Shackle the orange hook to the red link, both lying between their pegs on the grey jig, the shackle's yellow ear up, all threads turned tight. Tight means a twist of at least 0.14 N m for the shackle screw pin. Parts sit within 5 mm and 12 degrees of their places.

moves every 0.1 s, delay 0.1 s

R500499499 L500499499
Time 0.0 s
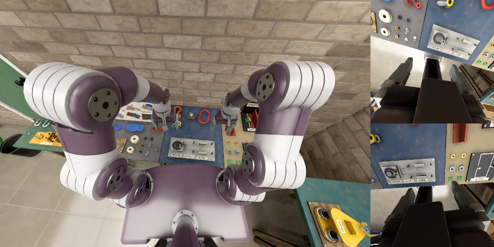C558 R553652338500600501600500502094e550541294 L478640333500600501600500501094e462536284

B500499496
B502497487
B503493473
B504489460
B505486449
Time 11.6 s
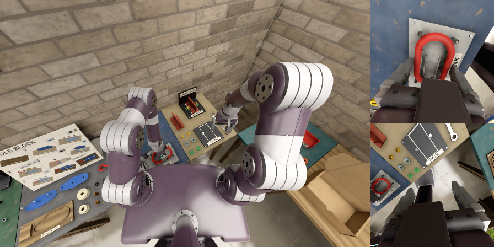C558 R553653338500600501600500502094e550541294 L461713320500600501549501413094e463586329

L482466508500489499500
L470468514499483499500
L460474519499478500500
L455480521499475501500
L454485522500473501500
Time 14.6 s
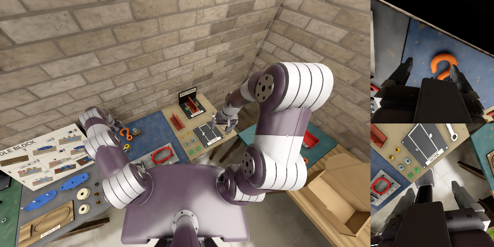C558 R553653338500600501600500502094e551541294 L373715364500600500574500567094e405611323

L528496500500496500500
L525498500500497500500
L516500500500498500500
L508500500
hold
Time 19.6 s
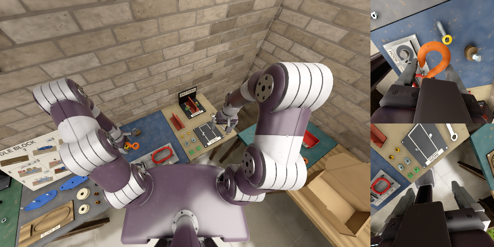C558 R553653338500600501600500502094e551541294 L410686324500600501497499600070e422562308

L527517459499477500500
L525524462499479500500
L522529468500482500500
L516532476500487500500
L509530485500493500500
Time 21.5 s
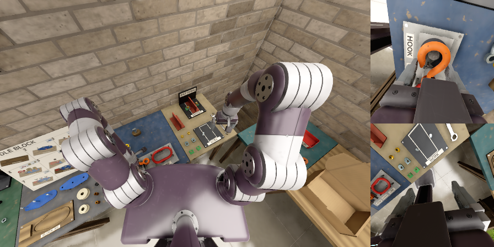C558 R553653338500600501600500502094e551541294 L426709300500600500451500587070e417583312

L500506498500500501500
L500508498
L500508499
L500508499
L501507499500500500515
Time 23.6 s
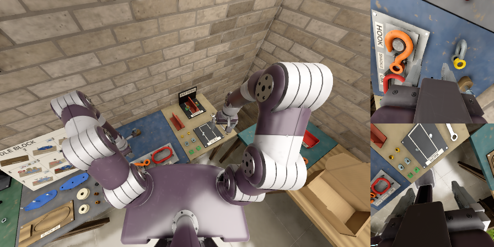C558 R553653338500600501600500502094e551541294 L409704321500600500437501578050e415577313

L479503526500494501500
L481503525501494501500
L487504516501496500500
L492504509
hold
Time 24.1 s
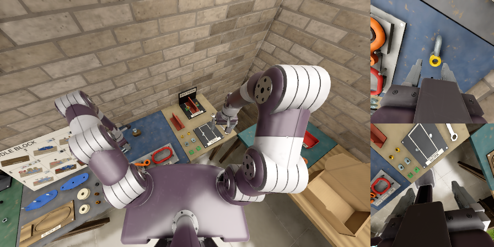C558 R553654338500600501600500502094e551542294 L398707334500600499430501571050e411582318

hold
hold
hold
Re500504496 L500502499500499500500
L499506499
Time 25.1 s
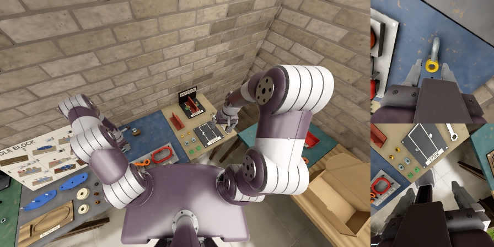C558 R553652338500600501600500502094e551542293 L397712335500600499429501570050e409587319

hold
hold
L501499499500500500460
L501499499500500500460
L501499499500500500467
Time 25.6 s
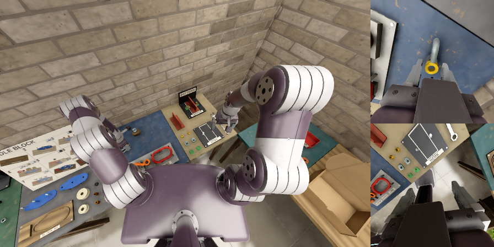C558 R553653338500600501600500502094e551542293 L396713335500600500429500570033e409588319

hold
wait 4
L502499499
hold
hold
hold
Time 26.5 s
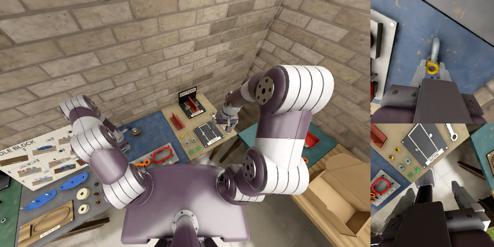C558 R553653338500600501600500502094e551542293 L397713334500600500429500570032e409588319

L501493499
L502486499500502500500
L507477497500512500500
L515471494500524500500
L523472492500536500500
L528478491499545499500
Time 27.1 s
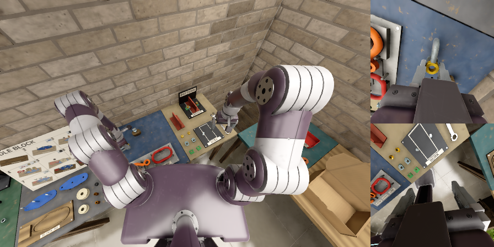C558 R553653338500600501600500502094e551542293 L400705333500600500442499582032e412580318

L529484491499549499500
L530488490500550499500
L529491490500549499500
L529492490500549500500
L529493490500549500500
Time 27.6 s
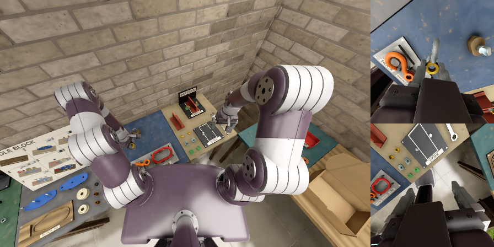C558 R553653338500600501600500502094e551542293 L414697329500600500525500597032e422571317

L529495489500549500500
L529496490500549499500
L529497490500548500500
L529497489500549500500
L529498489500549500500
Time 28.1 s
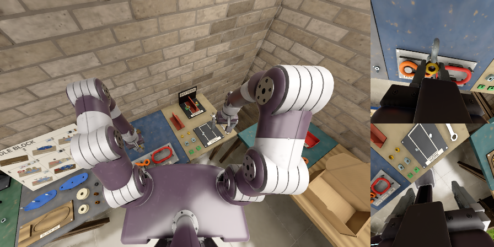C558 R553653338500600501600500502094e551542293 L430695324500600500592500540032e433568316

L529499490500549499500
L529501490500549499500
L529503490500550499500
L528504491500549500500
L526506491500545499500
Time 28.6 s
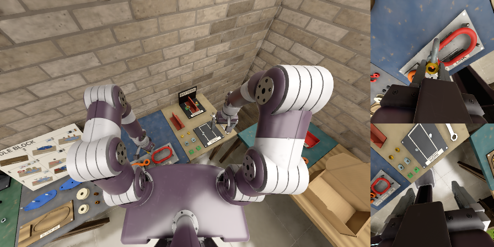C558 R553653338500600501600500502094e550542293 L443695320500600499592500460032e447568311

L523510492500540499500
L515517495501525499500
L506522498501511499500
L501520499
L500514499
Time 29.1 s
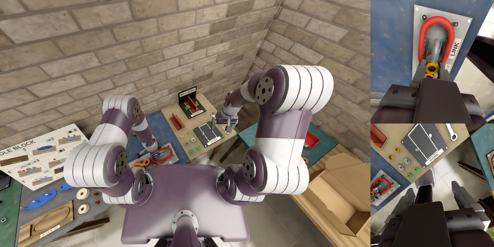C558 R553653338500600501600500502094e550542293 L454703317500600499548499412032e454576309

L500507499
hold
hold
hold
hold
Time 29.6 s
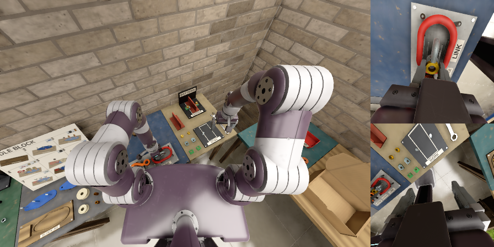C558 R553653338500600501600500502094e550542293 L455707317500600500547499412032e455580308

hold
hold
L499499499
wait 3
L501500499
L501501498
L501502498
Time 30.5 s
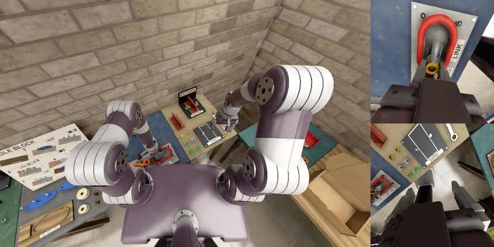C558 R553653338500600501600500502094e550542293 L454708317500600499547499412032e455581308

L501502498
L500502498
L500501499
L500501499
L500502499
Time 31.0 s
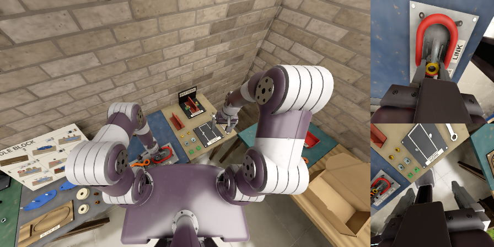C558 R553653338500600501600500502094e550542293 L455709316500600499547499412032e455582308

hold
hold
hold
L498499498
L496499497
L491499494
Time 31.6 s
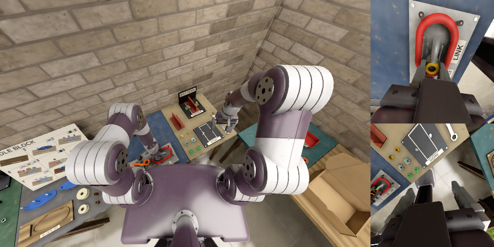C558 R553653338500600501600500502094e550542293 L454710316500600499547499412032e454583308

L487499492
L484499489
L482499489
L481499488
L482499488
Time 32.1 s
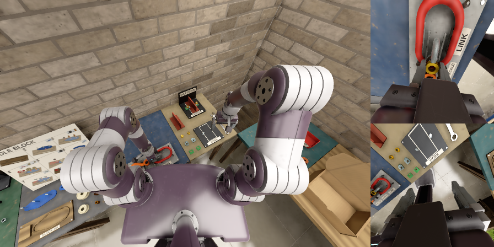C558 R553653338500600501600500502094e550542293 L448710313501600500547500412032e448583304

L483499489
L485499491
L488499493
L492500495
L495500496
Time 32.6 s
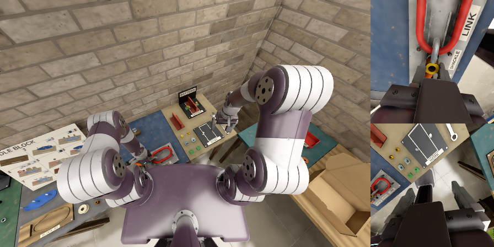C558 R553653338500600501600500502094e551542293 L439710308500600500547500412032e442583300

L497500497500501500519
hold
hold
hold
hold
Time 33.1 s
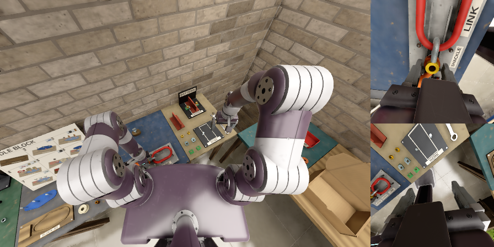C558 R553653338500600501600500502094e551542293 L437710307500600500547500412051e440584299

hold
L500495499
L500489500
L497483506
L492479515500499500497
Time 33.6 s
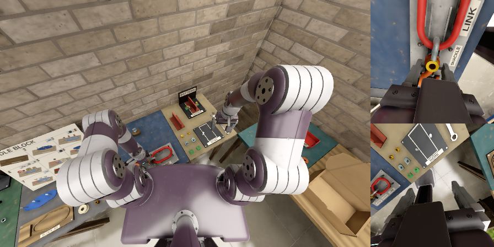C558 R553653338500600501600500502094e550542293 L437707307500600500547500412051e440581299

L485482527
L480488537
L478493540
L480495538
L485496529
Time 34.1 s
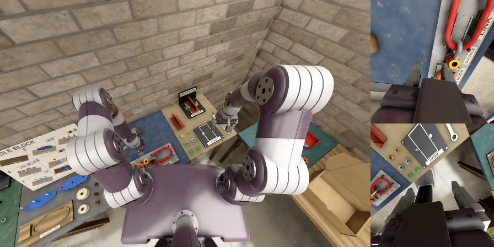C558 R553653338500600501600500502094e551542293 L428700323501600499547499412048e433574314

L493497514501499501497
hold
hold
hold
hold
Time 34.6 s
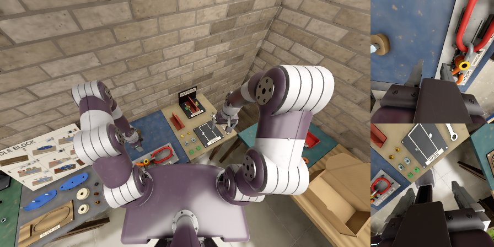C558 R553652338500600501600500502094e550542293 L425700329500600500548500412045e429573321

hold
Le501501498
L500499500e501501497
L493498514e498502502
L484497532500500499496e495506507
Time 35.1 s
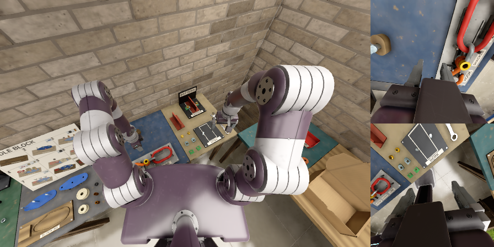C558 R553652338500600501600500502094e551541293 L425699329499600500548500412045e430573320

L478497546e493508510
L477498549e493511510
L476499545e493513510
L476498544500499500500e493517510
L479499539
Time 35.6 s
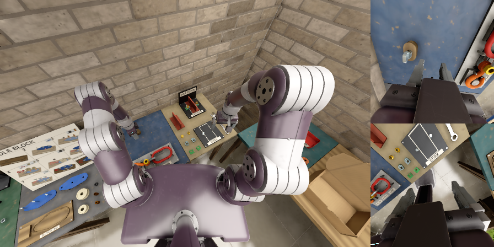C558 R553652338500600501600500502094e551542292 L413699352500600499548499412041e426577324

L483500532501499501500
L488500523
L492500515
L497500506
hold
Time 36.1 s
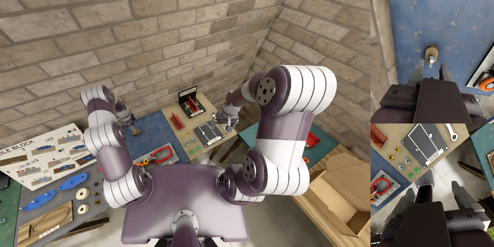C558 R553651338500600501600500502094e551541292 L406698366500600499549499413041e424584328

hold
hold
L500499500
L500499500
L500500499
